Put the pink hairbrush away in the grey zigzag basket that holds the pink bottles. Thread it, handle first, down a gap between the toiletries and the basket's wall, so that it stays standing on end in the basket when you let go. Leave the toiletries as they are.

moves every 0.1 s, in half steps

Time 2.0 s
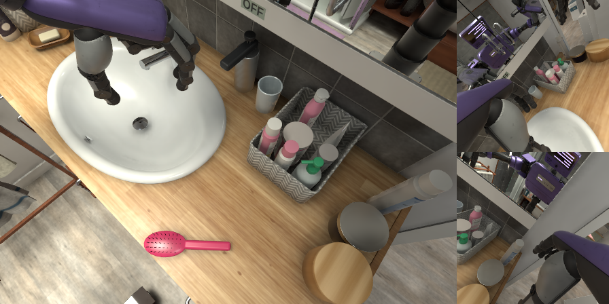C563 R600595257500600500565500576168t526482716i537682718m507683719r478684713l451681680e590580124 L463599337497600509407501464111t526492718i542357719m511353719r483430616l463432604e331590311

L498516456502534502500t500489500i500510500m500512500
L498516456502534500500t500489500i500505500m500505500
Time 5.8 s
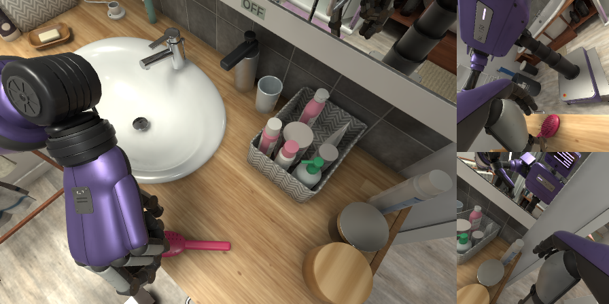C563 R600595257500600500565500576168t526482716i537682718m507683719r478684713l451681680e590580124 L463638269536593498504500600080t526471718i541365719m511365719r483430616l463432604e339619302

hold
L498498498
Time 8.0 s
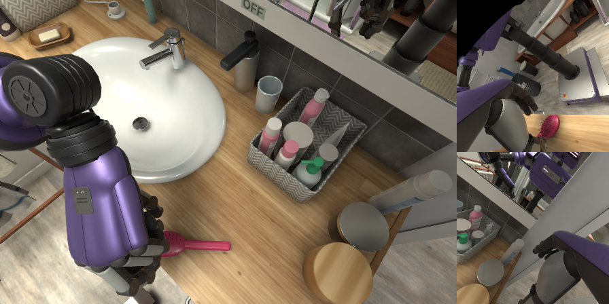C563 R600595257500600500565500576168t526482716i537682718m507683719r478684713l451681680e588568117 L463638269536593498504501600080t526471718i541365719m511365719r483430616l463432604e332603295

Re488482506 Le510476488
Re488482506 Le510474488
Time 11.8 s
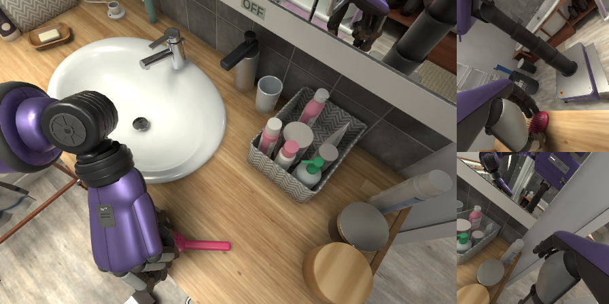C563 R600595257500600500565500576168t526482716i537682718m507683719r478684713l451681680e585552110 L465655268536593499503500600057t526460718i542377720m511377719r483430615l462432604e329588284

Lt500496500i500506500m500505500
Lt500495500i500507500m500505500
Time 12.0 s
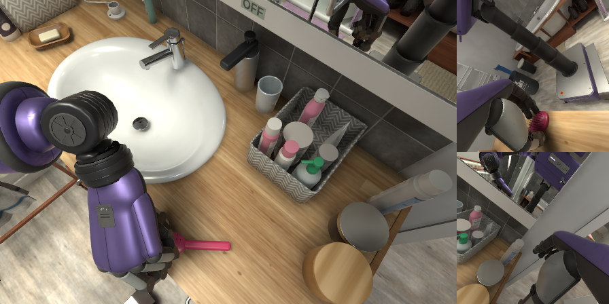C563 R600595257500600500565500576168t526482716i537682718m507683719r478684713l451681680e585552110 L465655268536593499503500600053t526457718i542379720m511379719r483430615l462432604e329588284

Lt500495500i499508500m500505500
Lt500495500i499508499m500505500
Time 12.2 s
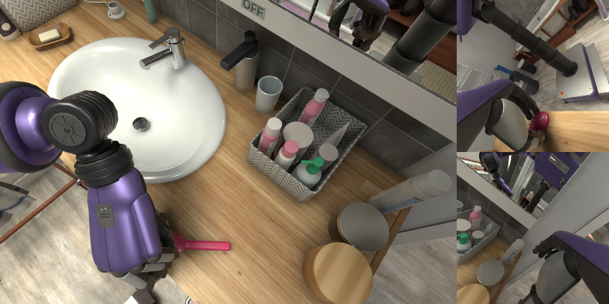C563 R600595257500600500565500576168t526482716i537682718m507683719r478684713l451681680e585552110 L465654267536593499503500600046t526454718i542380721m511383719r483430615l462432604e329588284

Lt500495500i499510499m501505500
L500502502t500500499i500511499m501501500
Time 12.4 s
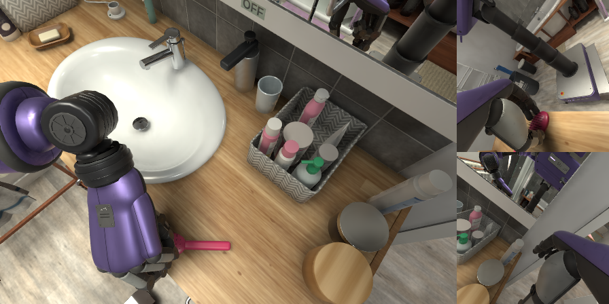C563 R600595257500600500565500576168t526482716i537682718m507683719r478684713l451681680e585552110 L465654267536593498503500600044t526453718i542381721m511385720r483430615l462432604e329588284

hold
Lt500493498i499508497m500504498l501499499
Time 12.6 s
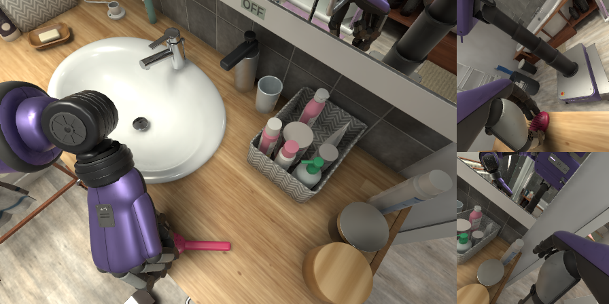C563 R600595257500600500565500576168t526482716i537682718m507683719r478684713l451681680e585552110 L465654267536593498503501600045t526454718i543382722m511384720r483430615l462432604e329588284

Lt501481496i498512496m499509497r500499496l501499496
Lt502471493i497517494m499513495r500500495l501499495
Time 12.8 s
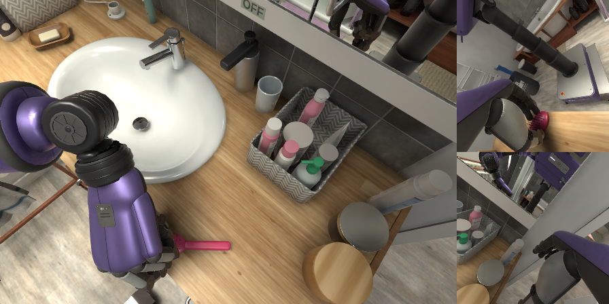C563 R600595257500600500565500576168t526482716i537682718m507683719r478684713l451681680e585552110 L465654267536593498503501600041t526451717i543382720m511385719r483429613l463431602e329588284

Lt503471493i497519495m499514495r500500495
L500494502t502473493r500500495l501499496
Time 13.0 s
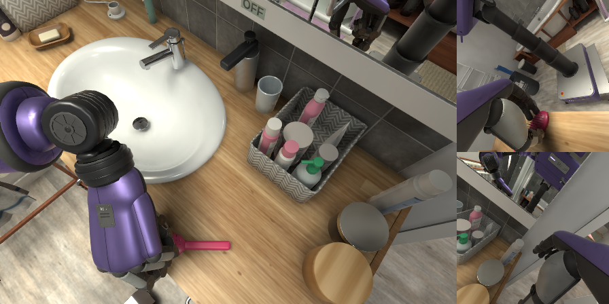C563 R600595257500600500565500576168t526482716i537682718m507683719r478684713l451681680e585552110 L465654267536593498503501600040t527450717i542383720m511385719r483430610l463431599e329588284

L500480502m499515495r500499495l501499496
L500462500r499499495l501499496
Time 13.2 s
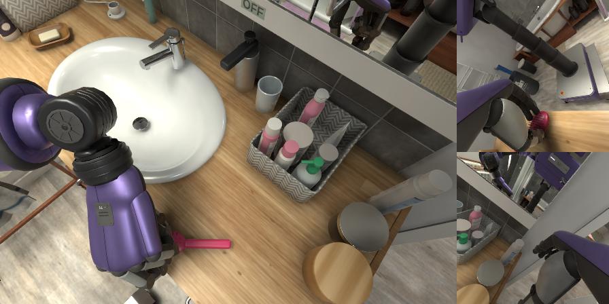C563 R600595257500600500565500576168t526482716i537682718m507683719r478684713l451681680e585552110 L465652268536593499503500600040t526451718i542384720m511386719r483429607l463430596e329588284

L498444498r499499495l501499496
L498438498m500513495r499499495l500499496
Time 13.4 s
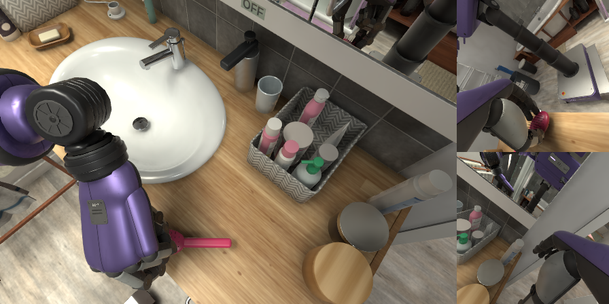C563 R600595257500600500565500576168t526482716i537682718m507683719r478684713l451681680e585552110 L465645268536593499503499600040t526451718i542384720m511386719r483429604l463429594e329586285

L498442498
L498460498t502472492r500499496l500499496
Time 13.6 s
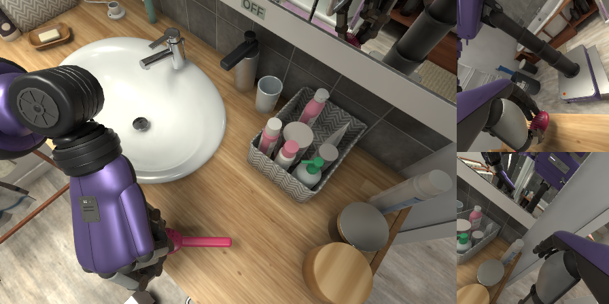C563 R600595257500600500565500576168t526482716i537682718m507683719r478684713l451681680e585552110 L465639268536593500503499600040t526451718i542384720m511386719r483429602l462429592e329584287

L500482500
L500496498r500498497l500499497
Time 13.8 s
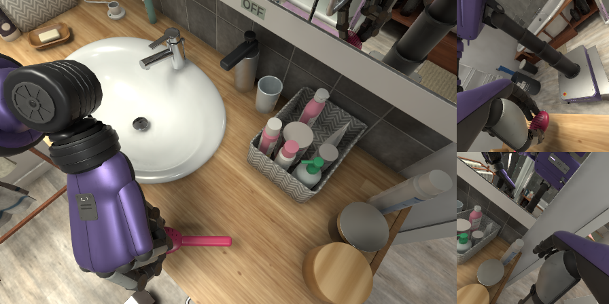C563 R600595257500600500565500576168t526482716i537682718m507683719r478684713l451681680e585552110 L465638268536593499503499600040t526451718i542384720m511386719r483428599l462428590e329584287

hold
Lr499497499l500499499
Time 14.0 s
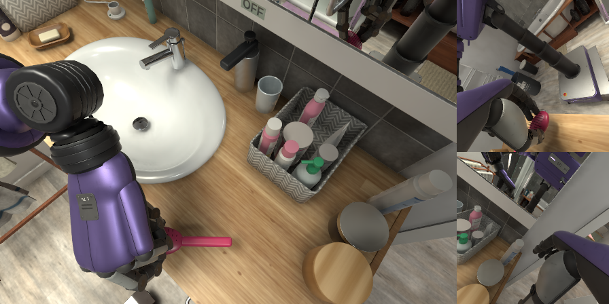C563 R600595257500600500565500576168t526482716i537682718m507683719r478684713l451681680e585552110 L465639268536593499503500600040t526451718i542384720m511386719r483427598l461427589e330584287

Le518488509
Le513470521
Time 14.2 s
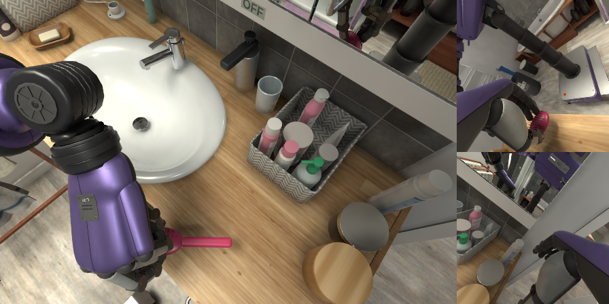C563 R600595257500600500565500576168t526482716i537682718m507683719r478684713l451681680e585552110 L465639268536593499503500600040t526451718i542384720m511386719r482425598l461427589e329582288

Le511460526
Le511458528
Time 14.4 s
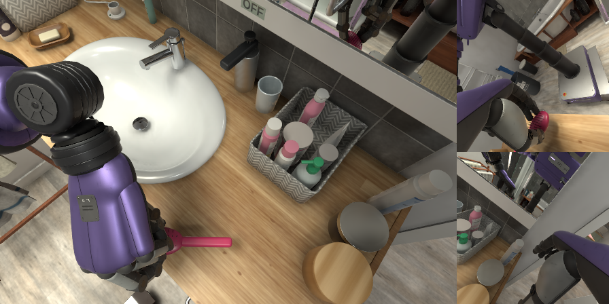C563 R600595257500600500565500576168t526482716i537682718m507683719r478684713l451681680e585552110 L465639268536593500503499600040t526451718i542384720m511386719r482425598l461427589e329578291

L498496500e513458527
Le513460525
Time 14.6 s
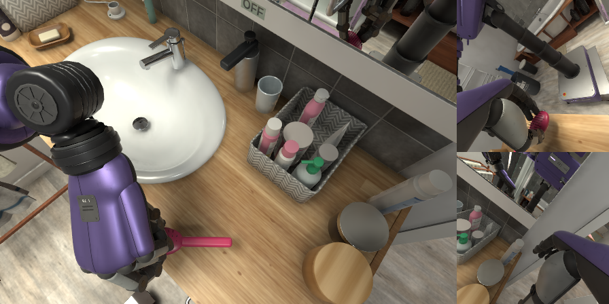C563 R600595257500600500565500576168t526482716i537682718m507683719r478684713l451681680e585552110 L465639268536593500503499600040t526451718i542384720m511386719r482425598l461427589e328573294

Le515460523
Le517462521
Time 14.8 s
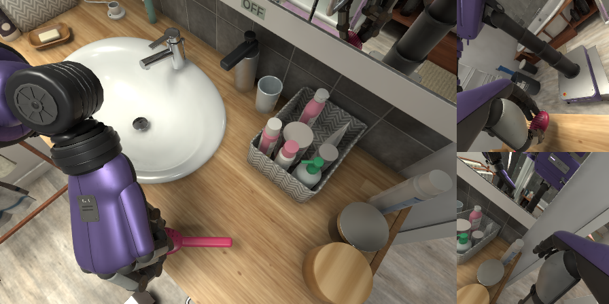C563 R600595257500600500565500576168t526482716i537682718m507683719r478684713l451681680e585552110 L465639268536593500503499600040t526451718i542384720m511386719r482425598l461427589e327568297

Le517464519
Le519464519
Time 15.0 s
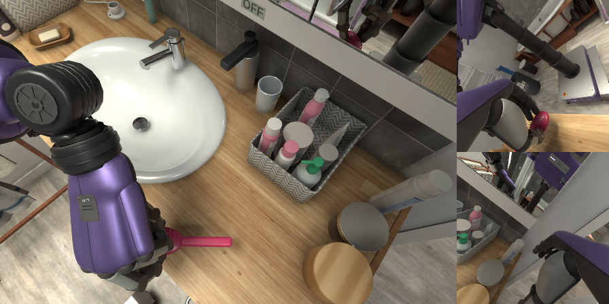C563 R600595257500600500565500576168t526482716i537682718m507683719r478684713l451681680e585552110 L465639268536593500503499600040t526451718i542384720m511386719r482425598l461427589e327563299

Le521462519
Le521462517
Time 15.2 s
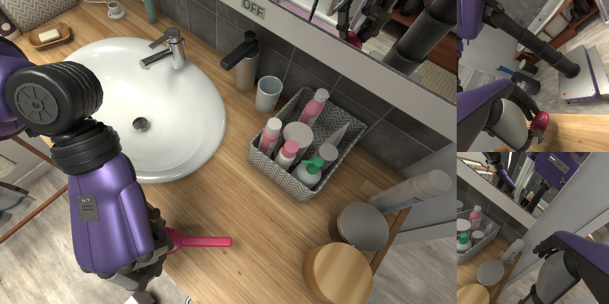C563 R600595257500600500565500576168t526482716i537682718m507683719r478684713l451681680e585552110 L465639268536593500503499600040t526451718i542384720m511386719r482425598l461427589e327558301

Le523464515
Le525466515
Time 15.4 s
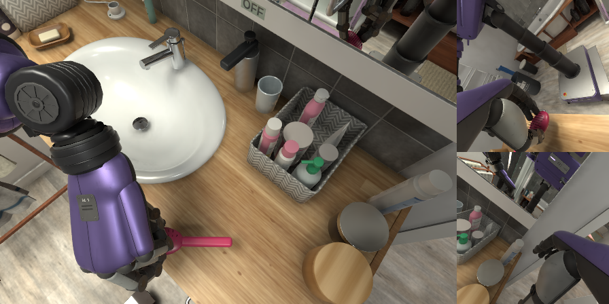C563 R600595257500600500565500576168t526482716i537682718m507683719r478684713l451681680e585552110 L465639268536593500503499600040t526451718i542384720m511386719r482425598l461427589e328553303

Le525466515
Le528466513
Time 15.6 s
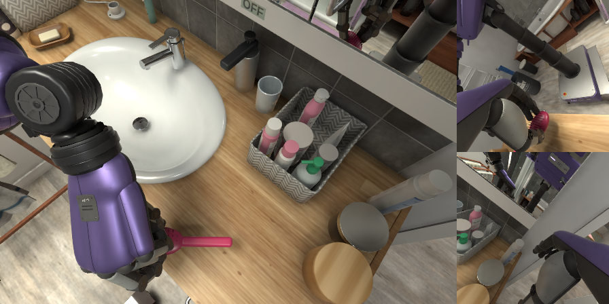C563 R600595257500600500565500576168t526482716i537682718m507683719r478684713l451681680e585552110 L465639268536593500503499600040t526451718i542384720m511386719r482425598l461427589e328548304

Le528468511
Le530468511
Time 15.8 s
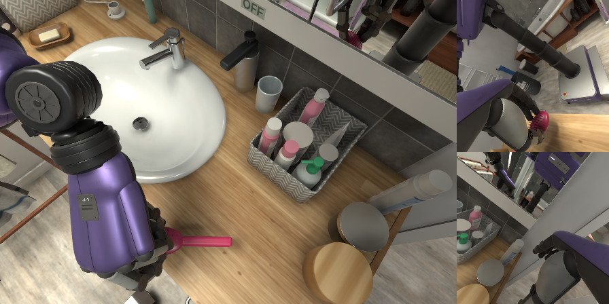C563 R600595257500600500565500576168t526482716i537682718m507683719r478684713l451681680e585552110 L465639268536593499503499600040t526451718i542384720m511386719r482425598l461427589e329544306

Le532466511
Le532468509
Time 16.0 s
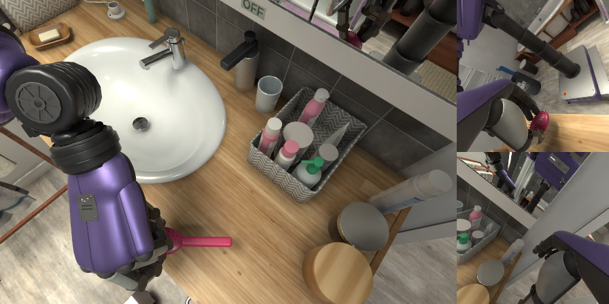C563 R600595257500600500565500576168t526482716i537682718m507683719r478684713l451681680e585552110 L465639268536593499503499600040t526451718i542384720m511386719r482425598l461427589e330539307

Le534468509
Le534472507
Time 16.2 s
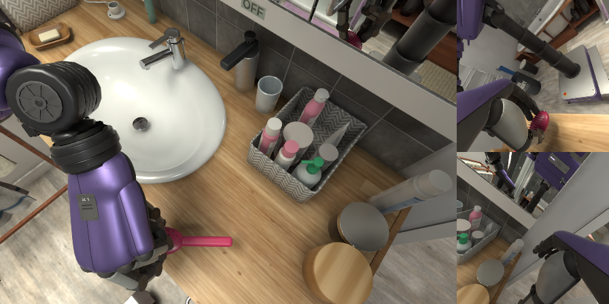C563 R600595257500600500565500576168t526482716i537682718m507683719r478684713l451681680e585552110 L465639268536593499503499600040t526451718i542384720m511386719r482425598l461427589e331534308

Le534470507
R498496498 Le536466507
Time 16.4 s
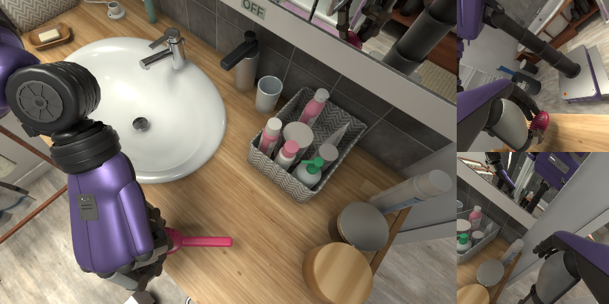C563 R600595257500600500565500576168t526482716i537682718m507683719r478684713l451681680e585552110 L465639268537593499503499600040t526451718i542384720m511386719r482425598l461427589e332530309

Le538472505
Le540474503
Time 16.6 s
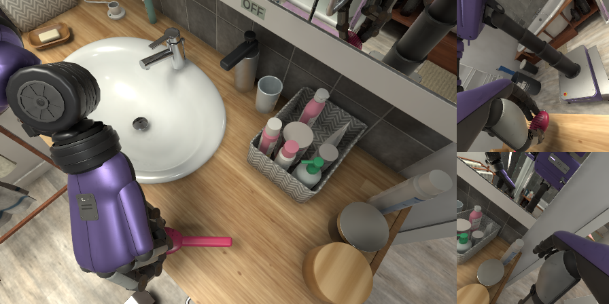C563 R600595257500600500565500576168t526482716i537682718m507683719r478684713l451681680e585552110 L465639268537593499503500600040t526451718i542384720m511386719r482425598l461427589e334525310

Le542472504
Le540470503
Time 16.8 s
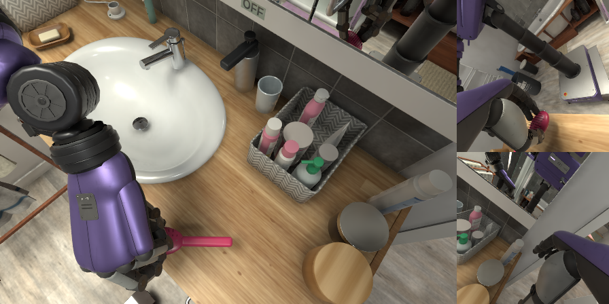C563 R600595257500600500565500576168t526482716i537682718m507683719r478684713l451681680e585552110 L465639268537593499503500600040t526451718i542384720m511386719r482425598l461427589e336521310

L498498498500500500500e538470503
Le540476501
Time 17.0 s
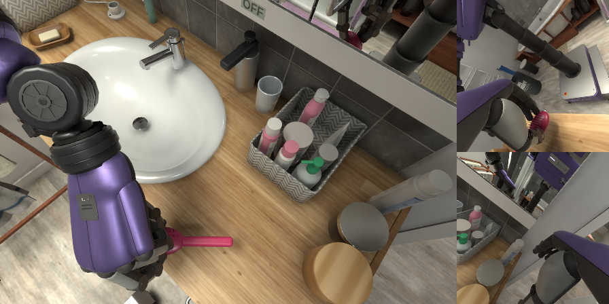C563 R600595257500600500565500576168t526482716i537682718m507683719r478684713l451681680e585552110 L465639268537593499503500600040t526451718i542384720m511386719r482425598l461427589e337516310

L498490504500494500500
L506480510502488498500
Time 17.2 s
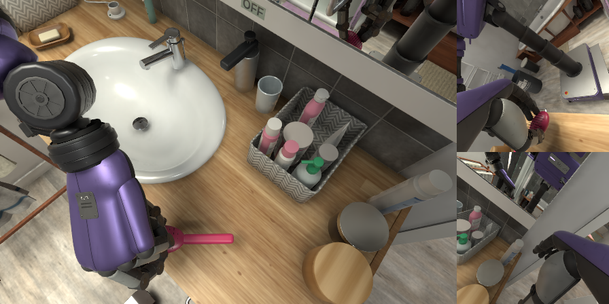C563 R600594257500600500565500576168t526482716i537682718m507683719r478684713l451681680e585552110 L466637269537593501499500600040t526451718i542384720m511386719r482425598l461427589e338513311

L503476514504482498500
L509472518504476496500
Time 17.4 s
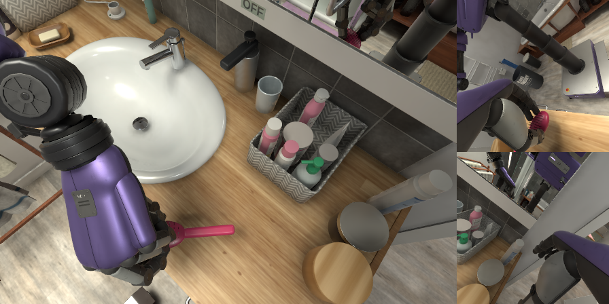C563 R600595257500600500565500576168t526482716i537682718m507683719r478684713l451681680e585552110 L466636270537593504494498600040t526451718i542384720m511386719r482425598l461427589e336511310

L513464525504470496500
L513460527502468496500
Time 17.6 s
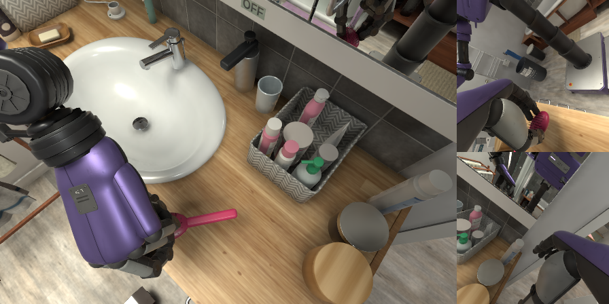C563 R600595257500600500565500576168t526482716i537682718m507683719r478684713l451681680e585552110 L469631274537592511479497598040t526451718i542384720m511386719r482425598l461427589e332508310

L515456527502466496500
L517456529500466498500e510466498
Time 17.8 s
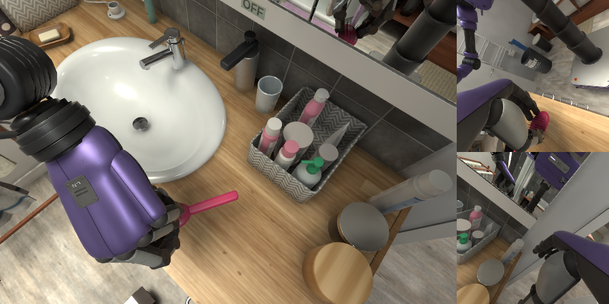C563 R600595257500600500565500576168t526482716i537682718m507683719r478684713l451681680e585552110 L470627278536592517466497594040t526451718i542384720m511386719r482425598l461427589e330504310

L517456529500466500500e514464499
L519456529498466500500e516470499
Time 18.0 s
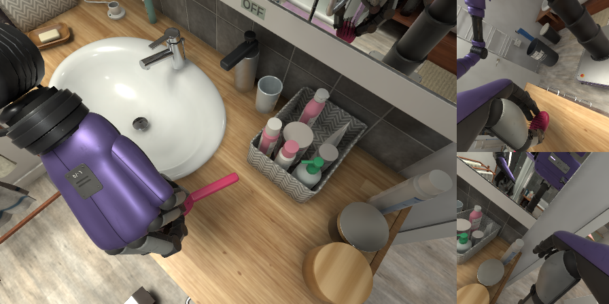C563 R600595257500600500565500576168t526482716i537682718m507683719r478684713l451681680e585552110 L472622282533592521453497588040t526451718i542384720m511386719r482425598l461427589e329497309

L517458529496466502500e518478499
L517458531494466502500e518488499
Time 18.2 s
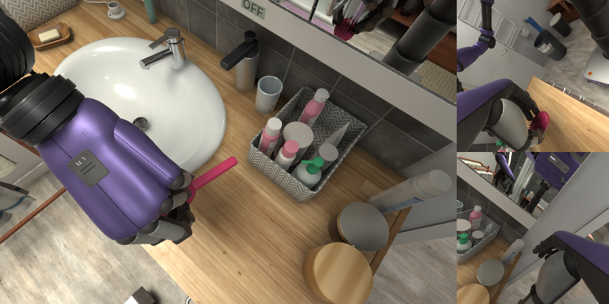C563 R600595257500600500565500576168t526482716i537682718m507683719r478684713l451681680e585552110 L474618286529593523441499581040t526451718i542384720m511386719r482425598l461427589e330492309

L517462529494468502500e514498501
L519460529492468500500e512506502
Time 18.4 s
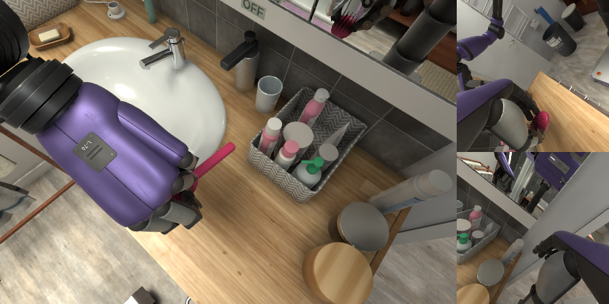C563 R600595257500600500565500576168t526482716i537682718m507683719r478684713l451681680e585552110 L476614289525594523432501573040t526451718i542384720m511386719r482425598l461427589e329489308

L517462529490468500500e514510503
L517464529490468500500e510518504
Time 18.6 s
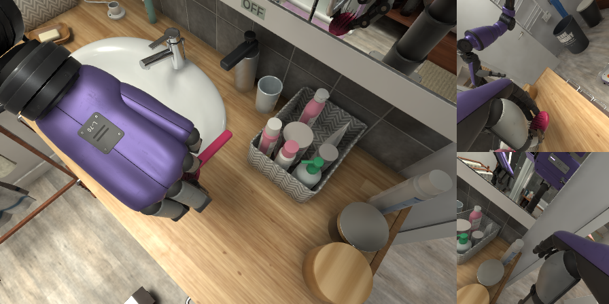C563 R600595257500600500565500576168t526482716i537682718m507683719r478684713l451681680e585552110 L478610292522595521423504563040t526451718i542384720m511386719r482425598l461427589e329488308

L517466529488468500500e512516504
L517466531486468497500e518500501
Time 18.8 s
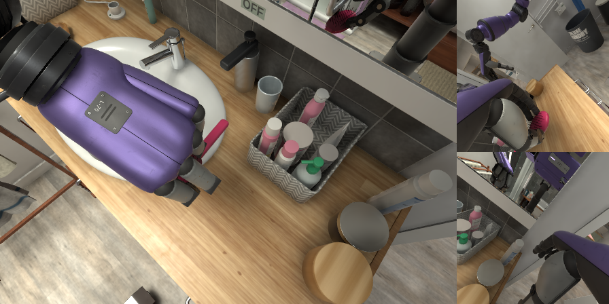C563 R600595257500600500565500576168t526482716i537682718m507683719r478684713l451681680e585552110 L480606296519596518415507553040t526451718i542384720m511386719r482425598l461427589e328487308

L515468529484470495500e520500501
L515470527484472495500e518508503
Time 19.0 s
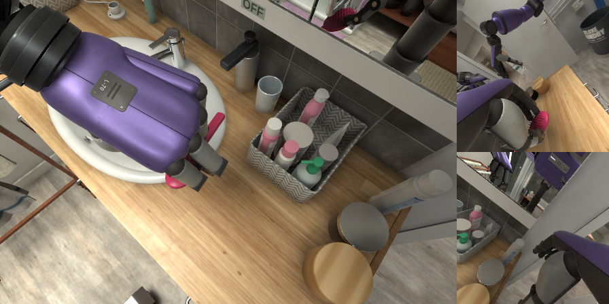C563 R600595256500600500565500576168t526481716i537682718m507683719r478684713l451681680e585552110 L482604298518597514411510544040t526451718i542384720m511386719r482425598l461427589e328485307

L517468529482472493500
L513474527480472493500
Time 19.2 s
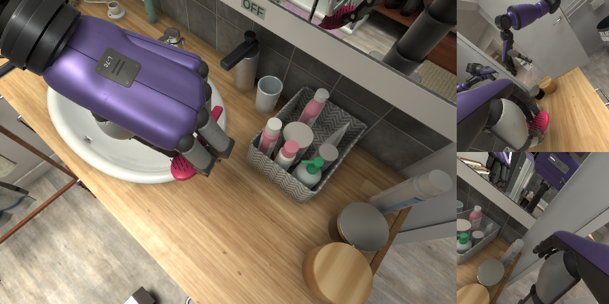C563 R600595257500600500565500576168t526482716i537682718m507683719r478684713l451681680e585552110 L484600302519598507406516530040t526451718i542384720m511386719r482425598l461427589e327484307

L513476528482472493500
L513476527480472491500
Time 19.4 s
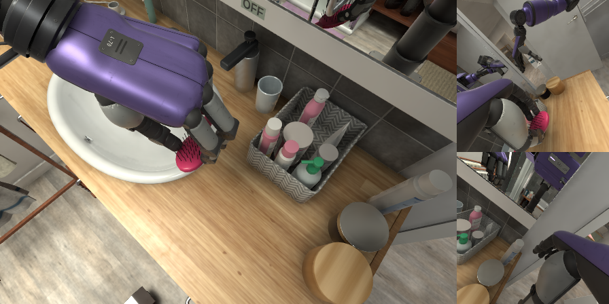C563 R600595257500600500565500576168t526482716i537682718m507683719r478684713l451681680e585552110 L486598305521598501404520519040t526451718i542384720m511386719r482425598l461427589e326484307

L513478525480474489500
L511480524480474489500
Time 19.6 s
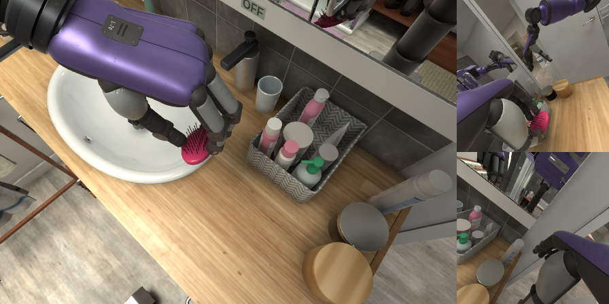C563 R600595257500600500565500576168t526482716i537682718m507683719r478684713l451681680e585552110 L488596308525597495403525507040t526451718i542384720m511386719r482425598l461427589e325486307

L511480524480474487500e510528506
L513480523481476485500e508538508
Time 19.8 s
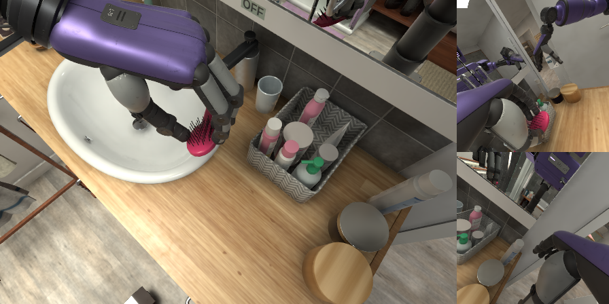C563 R600595257500600500565500576168t526482716i537682718m507683719r478684713l451681680e585552110 L490594310528595491404528498040t526451718i542384720m511386719r482425598l461427589e323486307

L515482521481478485500
L513484523481476485500
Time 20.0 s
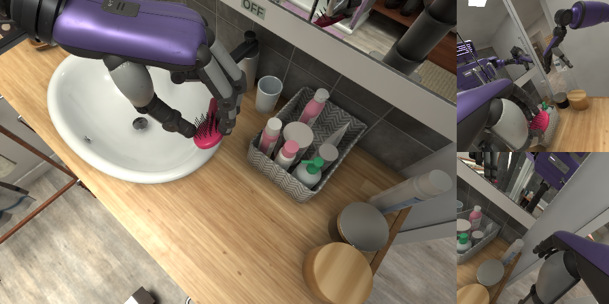C563 R600595257500600500565500576168t526482716i537682718m507683719r478684713l451681680e585552110 L492592312534593486406533487040t526451718i542384720m511386719r482425598l461427589e322489307

L511488522479476483500
L513486519479478481500
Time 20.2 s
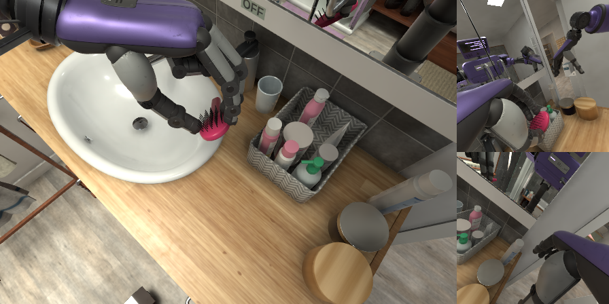C563 R600595257500600500565500576168t526482716i537682718m507683719r478684713l451681680e585552110 L494590316543588480411537473040t526451718i542384720m511386719r482425598l461427589e320492307

L513490519481478481500
L515490519481476481500
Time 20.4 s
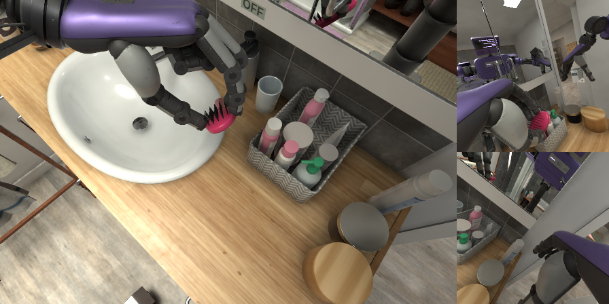C563 R600595257500600500565500576168t526482716i537682718m507683719r478684713l451681680e585552110 L497589318551583477417540462040t526451718i542384720m511386719r482425598l461427589e318496308

L515492515481478479500
L516494513481478479500
